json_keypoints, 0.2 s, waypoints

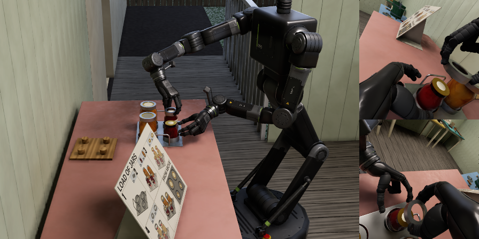R 535 20 152, 1 0 -100, -37 93 0, 49, tips 15 15 124, 23 79 125, 7 79 126, -10 43 56, -22 42 51. L 492 35 62, 86 -29 -41, -32 -95 0, 77, tips 15 -1 124, 24 -93 126, 7 -93 125, -10 -40 66, -21 -39 60. Base. Camera 1199 1767 1026, -34 -83 -44, -93 37 1
{"right": {"points": [534.0, 20.2, 271.7, 547.7, -11.9, 151.8, 521.8, 52.2, 151.6], "thumb": [15.4, 14.7, 124.4], "index": [22.7, 78.7, 125.2], "middle": [6.9, 79.0, 126.2], "ring": [-10.1, 42.7, 55.6], "little": [-22.1, 42.1, 50.6]}, "left": {"points": [388.3, 70.6, 111.0, 476.2, -10.6, 61.7, 507.6, 81.2, 62.0], "thumb": [15.1, -0.7, 124.3], "index": [23.6, -92.5, 125.7], "middle": [6.7, -93.0, 125.0], "ring": [-9.8, -40.1, 65.7], "little": [-21.4, -39.3, 59.6]}, "base": [0.0, 0.0, 0.000]}

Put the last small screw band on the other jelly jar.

{"right": {"points": [535.1, 20.1, 244.6, 545.8, -5.1, 124.6, 525.7, 45.2, 124.5], "thumb": [17.3, 47.7, 115.4], "index": [20.9, 62.0, 122.2], "middle": [7.0, 61.1, 121.3], "ring": [-10.6, 42.2, 56.1], "little": [-21.7, 42.1, 50.6]}, "left": {"points": [407.9, 65.6, 103.7, 495.3, -16.2, 54.2, 527.3, 76.3, 54.5], "thumb": [15.1, 0.6, 124.4], "index": [23.5, -92.4, 125.7], "middle": [6.5, -93.9, 125.9], "ring": [-9.8, -40.2, 65.9], "little": [-21.1, -39.1, 59.7]}, "base": [-0.1, 0.0, 0.000]}
